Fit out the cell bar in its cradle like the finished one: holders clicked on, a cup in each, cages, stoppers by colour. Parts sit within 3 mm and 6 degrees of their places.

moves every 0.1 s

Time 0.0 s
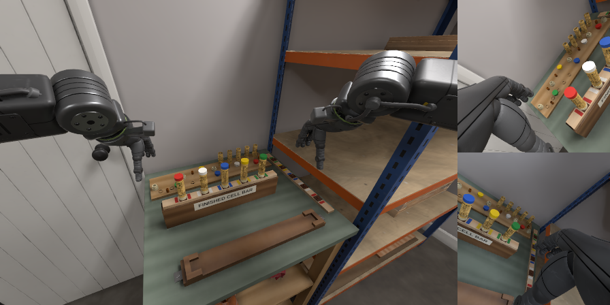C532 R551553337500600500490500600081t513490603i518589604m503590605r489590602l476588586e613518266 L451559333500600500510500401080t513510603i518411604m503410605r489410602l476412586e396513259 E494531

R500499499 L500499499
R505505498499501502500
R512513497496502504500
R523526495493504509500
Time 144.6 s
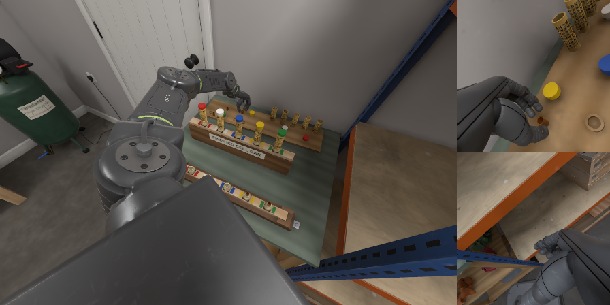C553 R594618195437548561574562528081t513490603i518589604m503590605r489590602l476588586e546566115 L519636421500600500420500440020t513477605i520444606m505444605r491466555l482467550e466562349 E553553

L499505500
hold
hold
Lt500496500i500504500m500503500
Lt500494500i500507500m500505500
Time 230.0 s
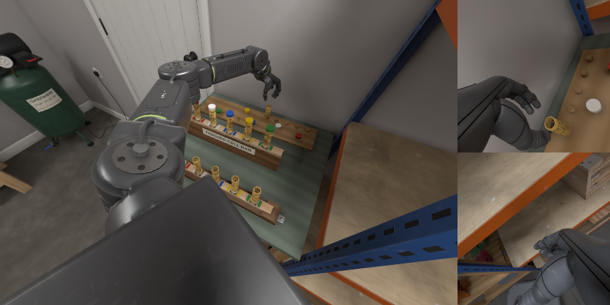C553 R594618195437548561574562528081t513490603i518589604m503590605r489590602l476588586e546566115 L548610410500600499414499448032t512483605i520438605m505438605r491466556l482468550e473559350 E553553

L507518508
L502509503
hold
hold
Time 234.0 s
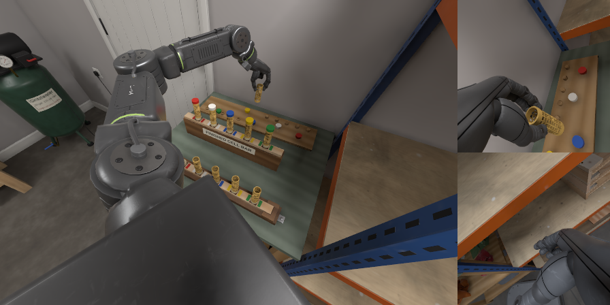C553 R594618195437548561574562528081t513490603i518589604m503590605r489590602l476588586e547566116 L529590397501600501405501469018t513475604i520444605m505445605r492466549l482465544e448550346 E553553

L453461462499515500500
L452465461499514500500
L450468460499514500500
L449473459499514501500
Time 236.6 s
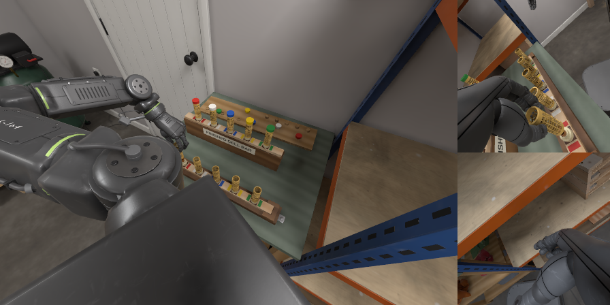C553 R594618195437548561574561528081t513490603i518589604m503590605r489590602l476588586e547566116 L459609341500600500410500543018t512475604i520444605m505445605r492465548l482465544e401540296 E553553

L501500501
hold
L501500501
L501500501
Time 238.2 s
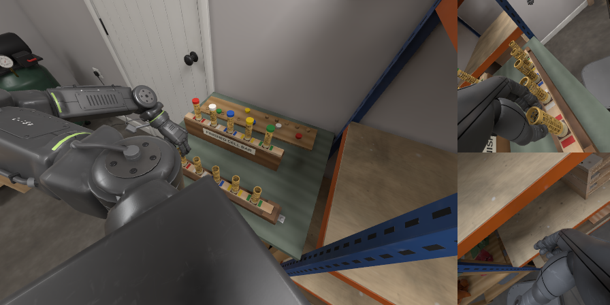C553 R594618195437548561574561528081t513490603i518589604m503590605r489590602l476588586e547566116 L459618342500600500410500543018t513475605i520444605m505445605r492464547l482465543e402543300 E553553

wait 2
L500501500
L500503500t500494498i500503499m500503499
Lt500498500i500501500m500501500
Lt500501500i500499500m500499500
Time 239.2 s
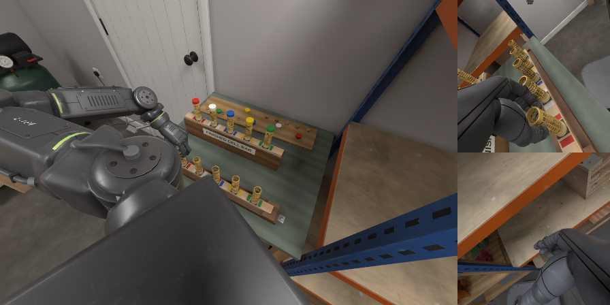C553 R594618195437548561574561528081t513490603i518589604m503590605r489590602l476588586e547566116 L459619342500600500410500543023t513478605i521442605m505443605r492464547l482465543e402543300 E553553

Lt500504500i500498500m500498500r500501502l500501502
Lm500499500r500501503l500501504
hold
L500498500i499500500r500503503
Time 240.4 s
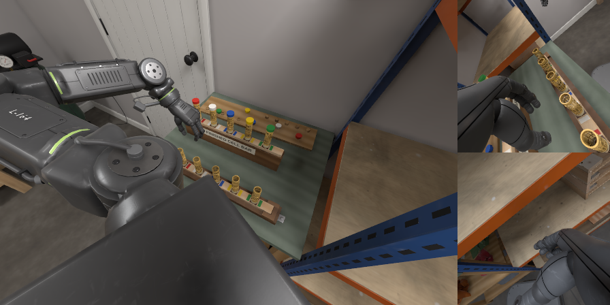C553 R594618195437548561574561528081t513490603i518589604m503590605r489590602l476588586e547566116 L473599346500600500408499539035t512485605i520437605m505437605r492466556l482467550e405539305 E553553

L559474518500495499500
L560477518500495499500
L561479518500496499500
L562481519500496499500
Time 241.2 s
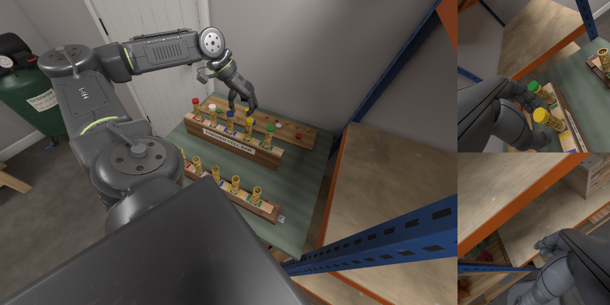C553 R594618195437548561574561528081t513490603i518589604m503590605r489590602l476588586e547566116 L515586359500600499404500529035t512485605i520437605m505437605r492466556l482467550e428544335 E553553

L563506519501495500500
L562512519501496500500
L561519518501496499500e554514524
L560523518501496499500e554514519
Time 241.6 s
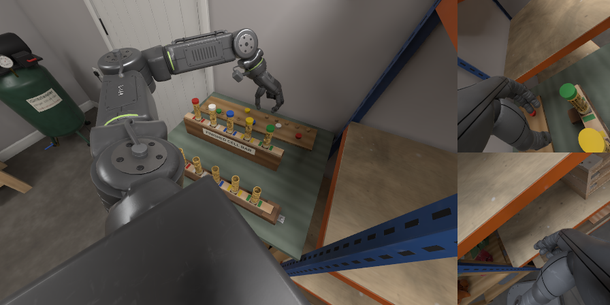C553 R594619195437548561574562528081t513490603i518589604m503590605r489590602l476588586e547566116 L536589366500600499403500524035t512485605i520437605m505437605r492466556l482467550e446550346 E553553

L558527518501495499500e554512515
L556530517501495500500
L554534517501495500500
L553537516502495500500
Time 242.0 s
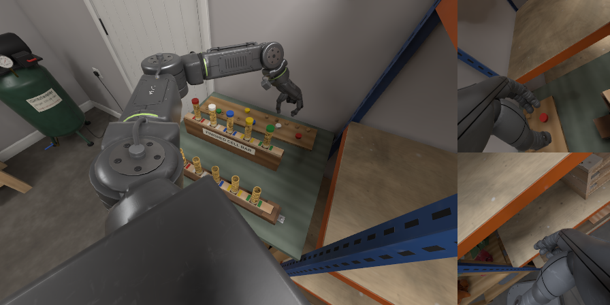C553 R594618195437548561574562528081t513490603i518589604m503590605r489590602l476588586e546566116 L556599372500600499402500519035t512485605i520437605m505437605r492466556l482467550e465555350 E553553

L551540516502495499500
L548542515502496499500
L543544513501496499500
L536545511501496500500
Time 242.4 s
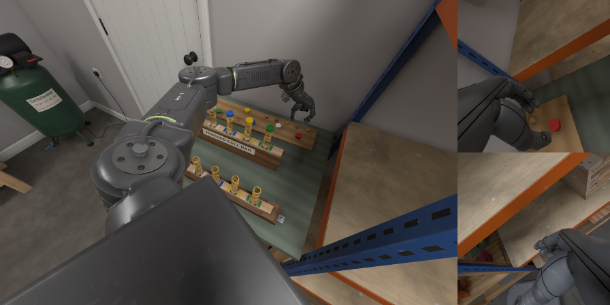C553 R594619195437548561574562528081t513490603i518589604m503590605r489590602l476588586e546566116 L573613377500600499401500514035t512485605i520437605m505437605r492466556l482467550e485562349 E553553

L525541508501496500500
L514533505
L505521503
hold
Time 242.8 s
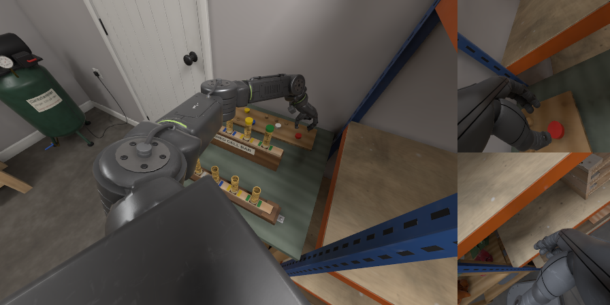C553 R594619195437548561574562528081t513490603i518589604m503590605r489590602l476588586e546566116 L580625379500600499401500511035t512485605i520437605m505437605r492466556l482467550e495567345 E553553

hold
hold
hold
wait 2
L498499499
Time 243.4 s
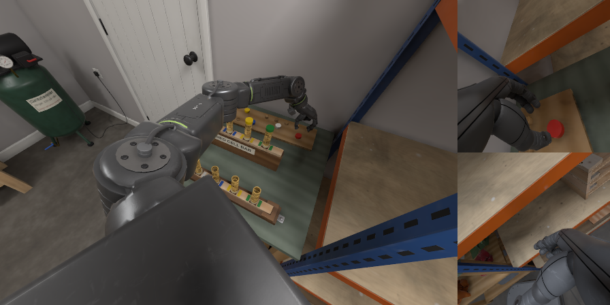C553 R594619195437548561574562528081t513490603i518589604m503590605r489590602l476588586e546566116 L580626379500600500401500511035t512485605i520437605m505437605r492466556l482467550e496568345 E553553

hold
L498499499
hold
hold
L498511500
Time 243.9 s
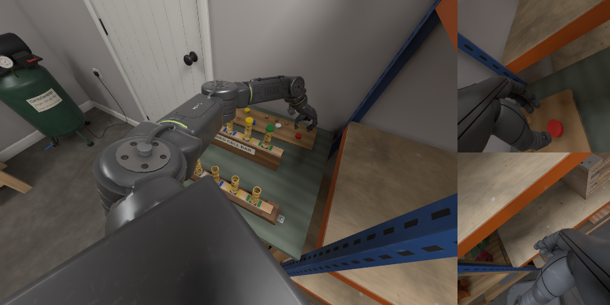C553 R594619195437548561574562528081t513490603i518589604m503590605r489590602l476588586e546566116 L580625379500600500401500511035t512485605i520437605m505437605r492466556l482467550e495568345 E553553

L497522501
L498530500
L499527500
L499520500
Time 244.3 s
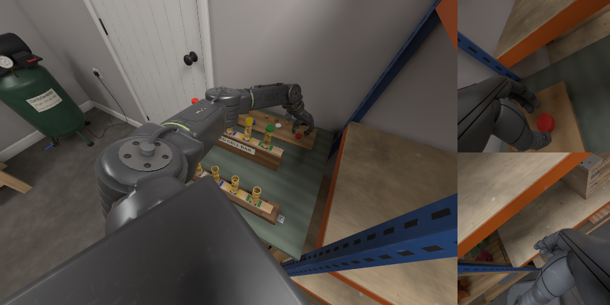C553 R594619195437548561574562528081t513490603i518589604m503590605r489590602l476588586e546566116 L579634379500600499401500511035t512485605i520437605m505437605r492466556l482467550e498572343 E553553

L499512499
L499506499
hold
hold
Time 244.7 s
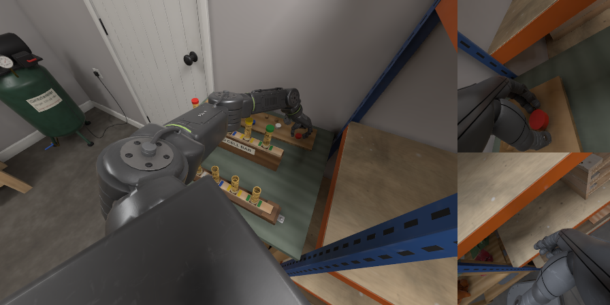C553 R594619195437548561574562528081t513490603i518589604m503590605r489590602l476588586e546566116 L579637379500600500401500511035t512485605i520437605m505437605r492466556l482467550e499574342 E553553

Lt500496500i500502500m500503500
Lt500494500i500504500m500505500
Li500504500
Lt500495500i500504500m500505500
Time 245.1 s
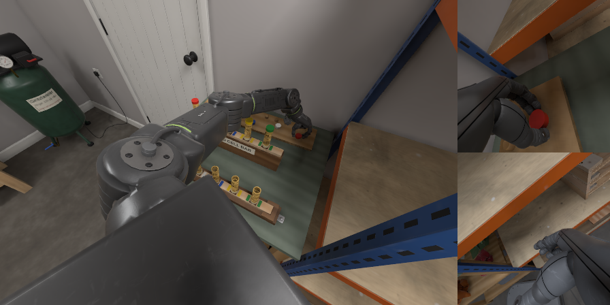C553 R594619195437548561574562528081t513490603i518589604m503590605r489590602l476588586e546566116 L579637379500600500401500511026t513480605i520440605m505441605r492466556l482467550e499574342 E553553

Lt500495500i500504500m500505500
Lt500495500i500504500m500505500
Lt500500499i500504500m499500500
Lt500497499i500501500m500501499
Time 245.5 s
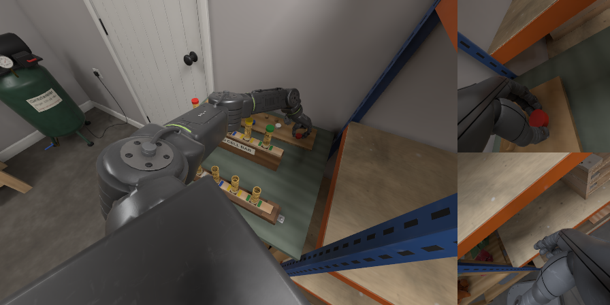C553 R594619195437548561574562528081t513490603i518589604m503590605r489590602l476588586e546566116 L579637379500600500401500511023t513479605i520444605m505443606r492466556l482467550e499574342 E553553

Lt501492498i499502500m500503499r500500499l500500499
Lt501489497i499502499m500505498r500500497l500500498
L498498500t501492498m500504499
L498489499i500503499l501500498e495491505
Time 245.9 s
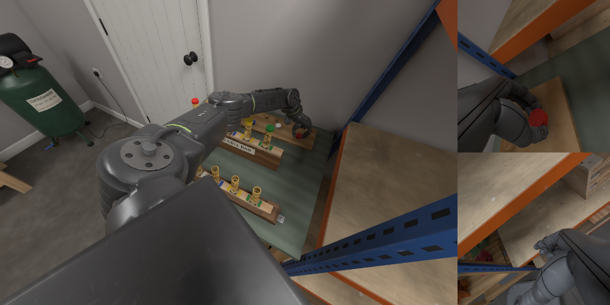C553 R594619195437548561574562528081t513490603i518589604m503590605r489590602l476588586e546566116 L579637379500600500401500511021t513477604i520443605m505443605r492466553l482467548e499574342 E553553

L496476499501501500500r500500498l501500498
L488460497501502500500t500493499r500500498
L479448494500503500500
L468443490500504500500t500492498i499504499m500505498r500500498l500500498
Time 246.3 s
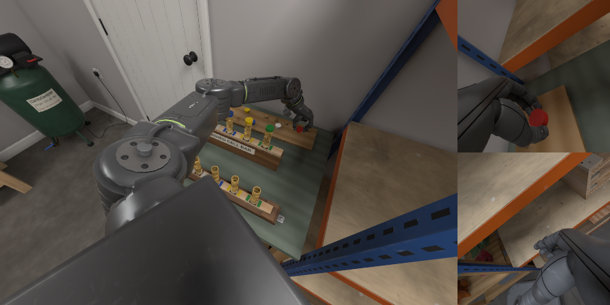C553 R594618195437548561574562528081t513490603i518589604m503590605r489590602l476588586e546566116 L575624378500600501401500513021t513477605i520443605m505443605r492466551l483467547e491567346 E553553

L461442488499504500500t500491498r500500498
L456445486499505500500t501490497i499505499m500506498l500500498
L453448485499505500500r499499498l500499498
L450451484499505500500e446475501
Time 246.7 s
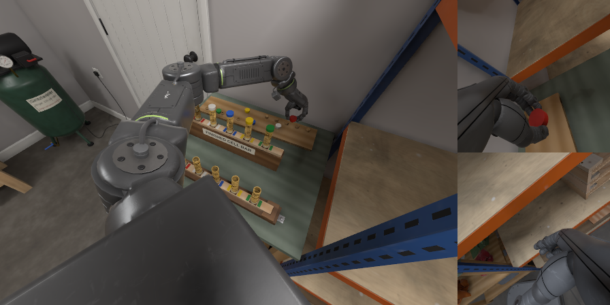C553 R594618195437548561574562528081t513490603i518589604m503590605r489590602l476588586e546566116 L561605374501600501402500518021t513477604i520443605m505444605r492466549l482467544e473559350 E553553

L447454483499505501500
L444457482499505501500
L442460482499505501500r500499499l500499499
L440464481499505500500
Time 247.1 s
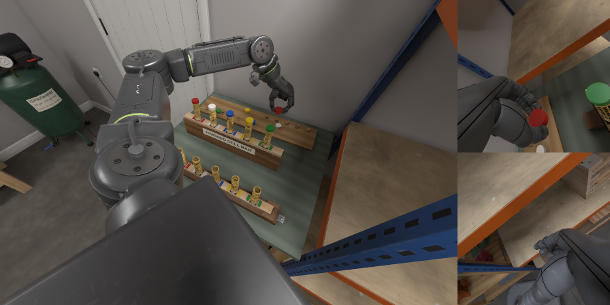C553 R594618195437548561574562528081t513490603i518589604m503590605r489590602l476588586e546566116 L542591368500600501403500523021t513477604i520443605m505444605r491465548l482466543e454551348 E553553

L439467481499505500500
L437474480500505501500
L435481479500505501500
L433491478499505501500
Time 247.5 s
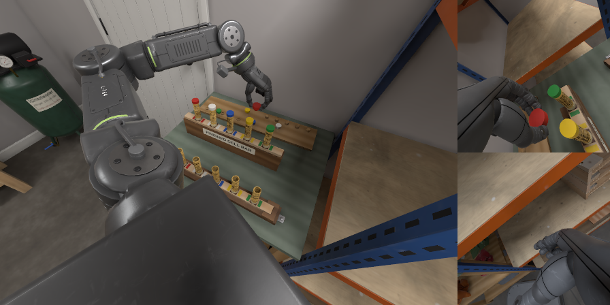C553 R594618195437548561574562528081t513490603i518589604m503590605r489590602l476588586e547566116 L521583361500600501404500529021t513477604i520443605m505444605r492465548l482465543e435546341 E553553

L432498478499505500500
L432505479499505500500e450488456
L432510479499505500500
L433514479499505501500
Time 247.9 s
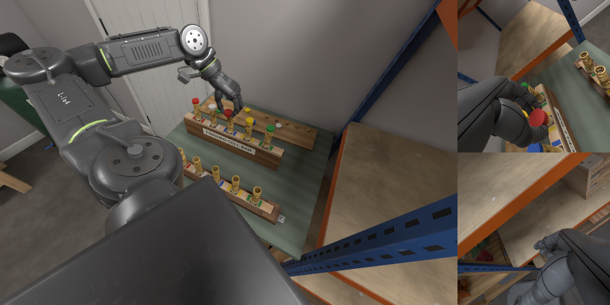C553 R594618195437548561574561528081t513490603i518589604m503590605r489590602l476588586e547566116 L499585354501600501406501534021t513477604i520443605m505444605r492465548l482465543e418542326 E553553

L434517479499505501500
L435519479499505501500
L435521479500505501500
L436524480500505501500
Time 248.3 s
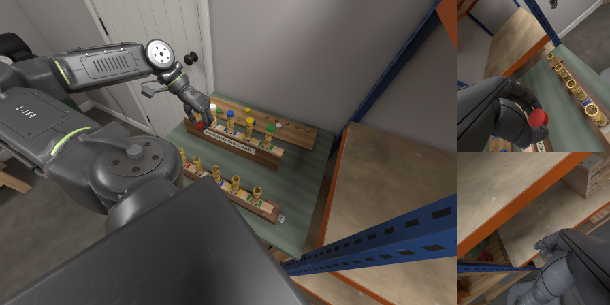C553 R594618195437548561574561528081t513490603i518589604m503590605r489590602l476588586e547566116 L477591347500600501408500539021t513477604i520443605m505444605r492465548l482465543e406539309 E553553

L439527481500504500500e484491457
L449530484499504500500
L460530488499503501500
L476527493500503501500
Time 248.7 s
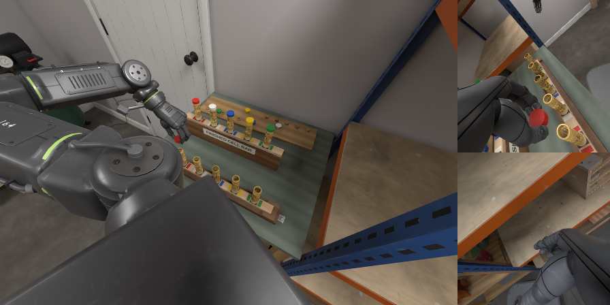C553 R594618195437548561574561528081t513490603i518589604m503590605r489590602l476588586e547566116 L460602342501600500410501543021t513477604i520443605m505444605r492465548l482465543e402538296 E553553

L489521497
L497513500t500491498r500499499
L500506501
hold
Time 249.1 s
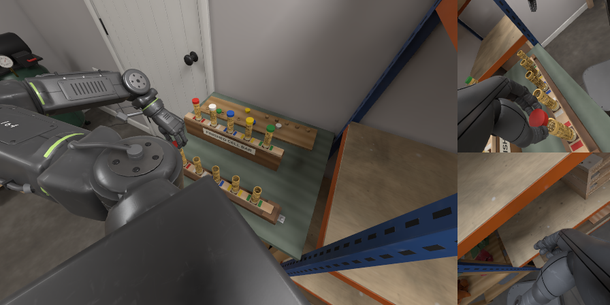C553 R594618195437548561574561528081t513490603i518589604m503590605r489590602l476588586e547566116 L458606341500600500410500544021t513477604i520443605m505444605r492464547l482465543e401538295 E553553

hold
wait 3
L502500500
hold
hold
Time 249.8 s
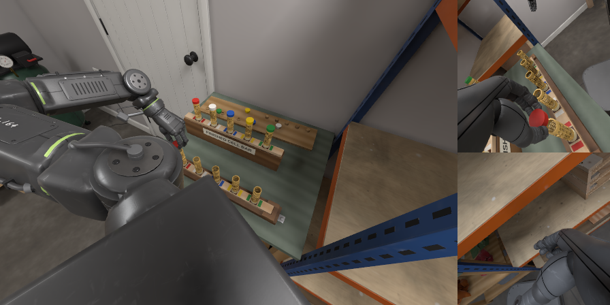C553 R594618195437548561574561528081t513490603i518589604m503590605r489590602l476588586e547566116 L459606341500600500410500544021t513477604i520444605m505444605r492464547l482465543e401538296 E553553

hold
L501505501
L501510502499500500500
L501514502
L501513501
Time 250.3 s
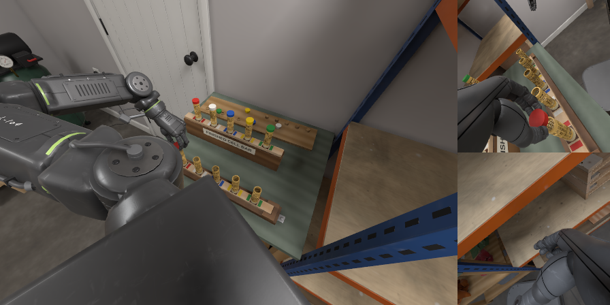C553 R594618195437548561574561528081t513490603i518589604m503590605r489590602l476588586e547566116 L459609342500600500410500544021t513477604i520444605m505444605r492464547l482465543e402539297 E553553

L501510500
L500507500
L500505500
L500504500
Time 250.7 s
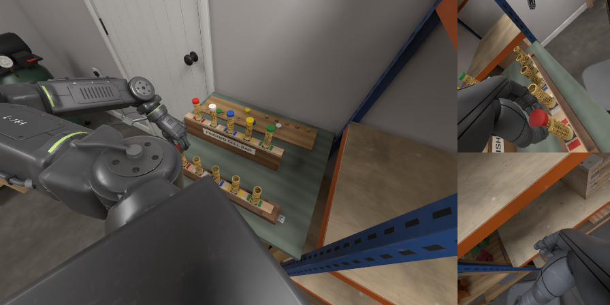C553 R594618195437548561574561528081t513490603i518589604m503590605r489590602l476588586e547566116 L459612342500600500410500544021t513477604i520444605m505444605r492464547l482465543e402540298 E553553

L500503500
hold
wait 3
L500501500t501493499i500503499m499504499
Lt500498500i500501500m500501500
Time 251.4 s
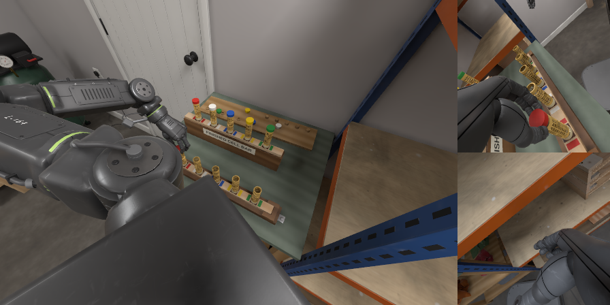C553 R594618195437548561574561528081t513490603i518589604m503590605r489590602l476588586e547566116 L459613342500600500410500544021t513477604i520444605m505444605r492464547l482465543e402540299 E553553

Lt500501500i500499500m500499500
Lt500501500i500498500m501498500
Lt500502500i500498500m500498500
Lt500502500i500497500m500497500
L501500500t500503500i500497500m500497500
Lt500503500m500497500r500501502l500500501
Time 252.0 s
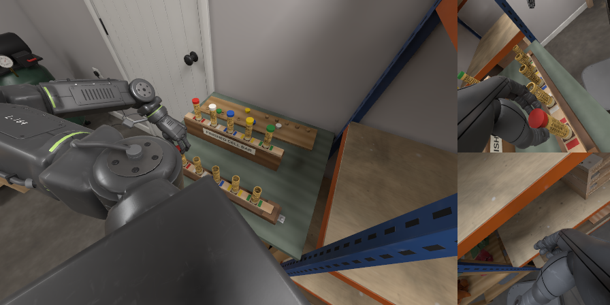C553 R594618195437548561574561528081t513490603i518589604m503590605r489590602l476588586e547566116 L459613342500600500410500544027t512480605i520440605m505440605r492464547l482465543e402540299 E553553

Lr500501503l500501503
Lr500503504l501502504
Lt500501500r500501505l500502504
L500497500l500500503
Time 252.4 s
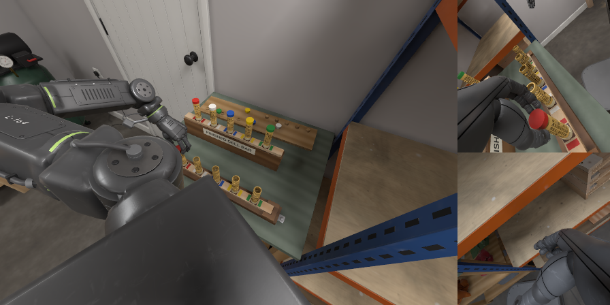C553 R594618195437548561574561528081t513490603i518589604m503590605r489590602l476588586e547566116 L459613342500600500410500544031t512482605i520439605m505438605r492466551l482467546e402540299 E553553

L500493500t500499500i500501500m500501500r500500503l500500503
L501487499
L503484499r500500502
L503488498l500500501
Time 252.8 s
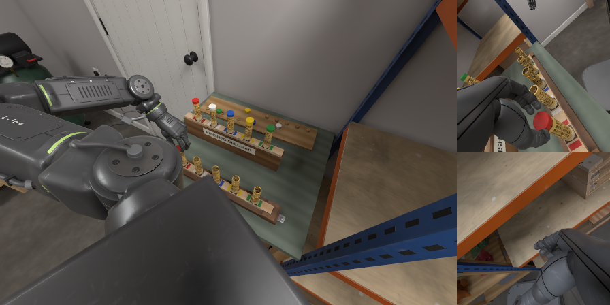C553 R594618195437548561574561528081t513490603i518589604m503590605r489590602l476588586e547566116 L459609341500600500410500544029t512482605i520440605m505439605r492466554l482467549e402539298 E553553

L502493499
Lr500500501
Lt500497500i500502500m500503500
Lt500495500i500504500m500505500
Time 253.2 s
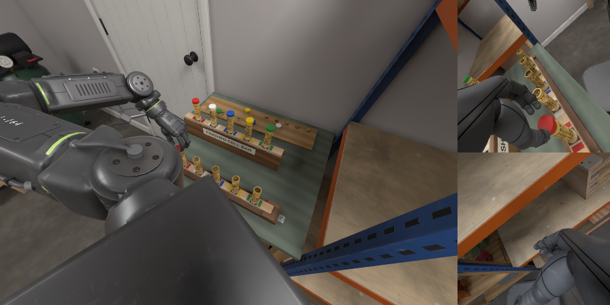C553 R594618195437548561574561528081t513490603i518589604m503590605r489590602l476588586e547566116 L460608341500600500410500544028t512481605i520440605m505440605r492466555l482467550e402539297 E553553

Lt500494500i500504500m500505500
Lt500495500i500504500m500505500
Lt500495500i500505500m500505500
Lt500495500m500505500
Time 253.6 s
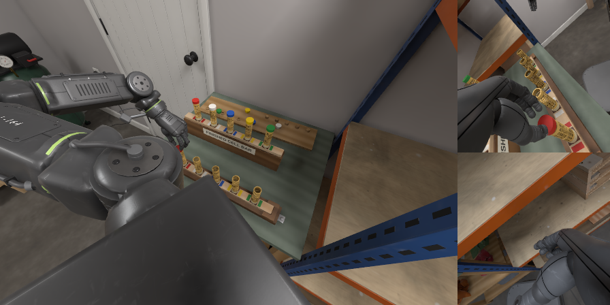C553 R594618195437548561574561528081t513490603i518589604m503590605r489590602l476588586e547566116 L460608341500600500410500544016t513475605i520445605m505446605r492466556l482467550e402539297 E553553

Lt500495500i500505500m500505500
Lt500495500i500505500m500505500
Lt500495500i500505500m500505500
Lt500495500i500505500m500505500
